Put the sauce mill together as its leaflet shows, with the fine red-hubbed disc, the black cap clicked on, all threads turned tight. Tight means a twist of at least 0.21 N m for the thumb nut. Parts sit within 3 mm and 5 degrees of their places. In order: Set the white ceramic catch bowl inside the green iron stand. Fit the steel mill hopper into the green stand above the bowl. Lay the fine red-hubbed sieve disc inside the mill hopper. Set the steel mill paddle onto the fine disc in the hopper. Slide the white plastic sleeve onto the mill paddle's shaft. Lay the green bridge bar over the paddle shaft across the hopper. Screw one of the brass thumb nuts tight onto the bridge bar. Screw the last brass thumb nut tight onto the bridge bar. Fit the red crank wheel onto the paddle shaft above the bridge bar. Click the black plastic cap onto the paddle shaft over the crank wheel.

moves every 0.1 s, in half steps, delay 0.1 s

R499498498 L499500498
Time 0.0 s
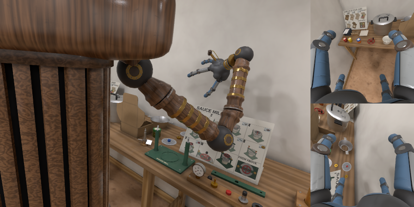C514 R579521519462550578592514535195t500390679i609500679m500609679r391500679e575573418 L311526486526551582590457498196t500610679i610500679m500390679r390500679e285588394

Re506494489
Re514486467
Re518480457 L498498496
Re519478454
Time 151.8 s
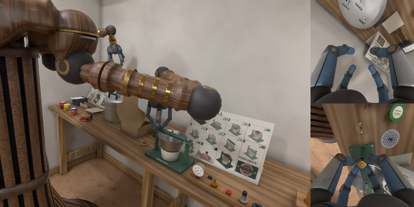C514 R512587479500600500598500481023t500479678i519500677m500521678r477499677e540527379 L417517640513594531437532429070t500545679i545500679m500456679r456500678e311485598

R500498496500592500500
R500500496500582500500t500506496i491502495m499490495r508500496
R498500496500556500500t500501499i498500499m500498499r502500499
R498498496499526498500t500499500i501500500m500501500r499500500
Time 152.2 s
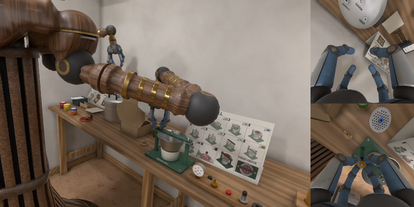C514 R512587479500600500567501426023t500479678i520499677m500522678r477499677e540532379 L417517640513594531437532429070t500545679i545500679m500456679r456500678e311485598

R498500496499500498500t500499500i501500500m499501500r499500500e502492505
R499500498500472500500t500498500i501501500m499502500r498499500e503490501
R499498498500438500500t500497500i502501500m499502500r497500500
R498498496500416500500t500492500i508500500m500507500r492500500e504484498
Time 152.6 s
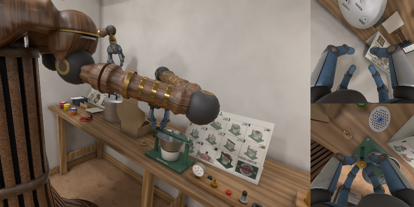C514 R512587479500600500574500433028t500476678i522500678m499524679r475499678e540531379 L417517640513594531437532429070t500545679i545500679m500456679r456500678e311485598

R498500496500408500500t500492501i510500500m501507500r493501501
R501500497500408500500t500495501i508500501r495501501e504484498
R501498497501408502500i504500501r500501501
R501498497501408502500e502484499
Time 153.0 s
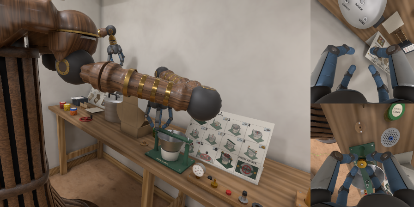C514 R512587479500600500600500496042t500469679i531500678m500531678r468499678e540528379 L417517640513594531437532429070t500545679i545500679m500456679r456500678e311485598

R499498498502408499500r501500500
R499498498502408499500
R499500498500408500500e502484505
R501500497500408500500
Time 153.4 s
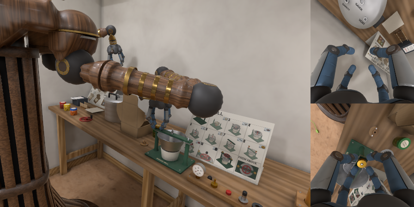C514 R512587479500600501578500563043t500469679i531500679m500531679r469500679e541525378 L417517640513594531437532429070t500545679i545500679m500456679r456500678e311485598

R499498498500408500500
R498498496500408500500e503486501
R498498496500408500500
R500498496500408500500
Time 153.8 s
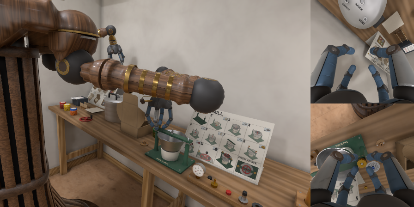C514 R512587479500600500518500598043t500469679i531500679m500531679r469500679e541521378 L417517640513594531437532429070t500545679i545500679m500456679r456500678e311485598

R499500498502408499500e501488502
R499500498502408499500
R499498498499408498500
R501498497499408498500e502488505
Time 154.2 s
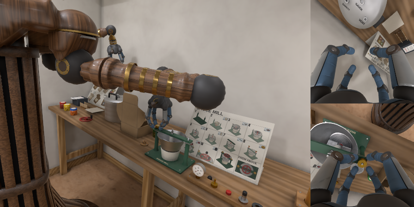C514 R512587479500600500449499586043t500469679i531500679m500531679r469500679e541519378 L417517640513594531437532429070t500545679i545500679m500456679r456500678e311485598

R501498497500408500500
R500498496500408500500e501488502
R498500496500408500500
R499500498502408499500
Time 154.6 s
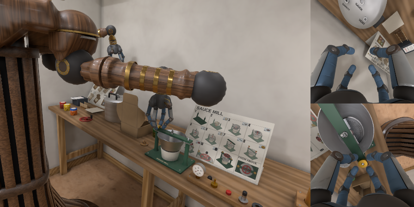C514 R512587479500600500405500531043t500469679i531500679m500531679r469500679e542516379 L417517640513594531437532429070t500545679i545500679m500456679r456500678e311485598

R499498498502408499500e500490504
R499498498500408500500
R499498498500408500500
R498500496500408500500e501492502
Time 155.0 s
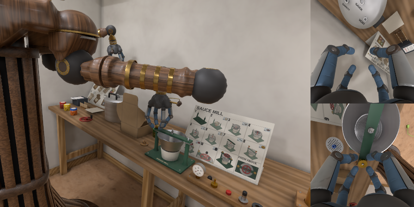C514 R512587479500600500408500462043t500469679i531500679m500531679r469500679e542514379 L417517640513594531437532429070t500545679i545500679m500456679r456500678e311485598

R500500496500408500500
R501498497500408500500
R499498498502408499500e500494500
R499498498502408499500
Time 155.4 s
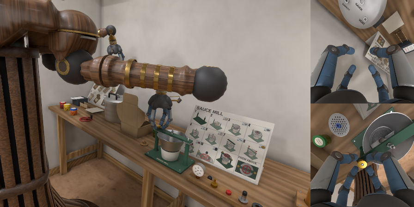C514 R512587479500600500455500410043t500469679i531500679m500531679r469500679e542512379 L417517640513594531437532429070t500545679i545500679m500456679r456500678e311485598

R500498496500418500500t500506500i495500500m500495500r505500500
R500500496500438500500t500511500i489500500m500490500r511500500e500492504
R499500498500462500500t500503499i496500499m500497499r504500499
R499498498500484500500t500506497i490500496m500490496r510500496
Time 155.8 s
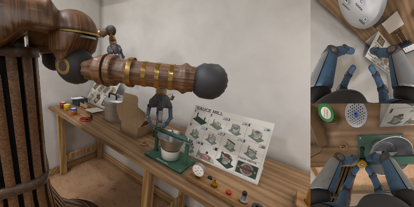C514 R512587479500600500509500400030t500476679i526500679m500526679r475500679e542510379 L417517640513594531437532429070t500545679i545500679m500456679r456500678e311485598

Rt500503500i497500500m500497500r501500500
Rt500503501m500502501r498500501
Rt500499500i499500500m500499500r502501499
R499500498500512500500t500504496i492500495m500491495r511501494
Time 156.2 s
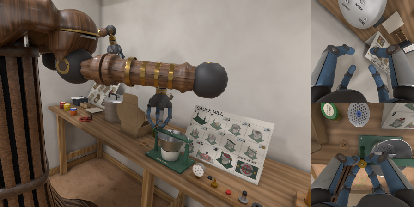C514 R512586479500600500513500401028t500478679i523500679m500525679r475500679e542510379 L417517640513594531437532429070t500545679i545500679m500456679r456500678e311485598

R498502496500534500500t500506495i490500493m500489494r512500494
R498500496500556500500i490500494
R499498498500576500500i490502495e502504499
R499498498502588499500t500506497i488503493m498489494r512499494
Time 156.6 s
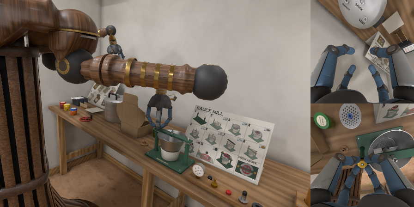C514 R512587479500600500481500402025t500479677i522498677m501523677r477501677e542511379 L417517640513594531437532429070t500545679i545500679m500456679r456500678e311485598

R499498498502592499500t500507496i486503492m498487493r513498493
R499498498500592500500e501510502
R499498498501592502500
R499498498500592500500m498487494e501508502
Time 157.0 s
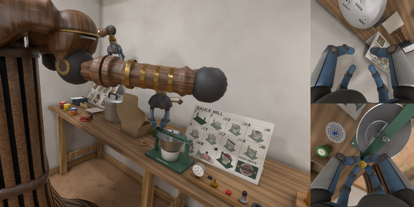C514 R512587478500600500422500438024t500479676i521499677m501523677r478500677e542513378 L417516640513594531437532429070t500545679i545500679m500456679r456500678e311485598

R500498500500592500500i486503492
R500498500500592500500r513498494e501506506
R500498500500592500500
R500498500500590500500
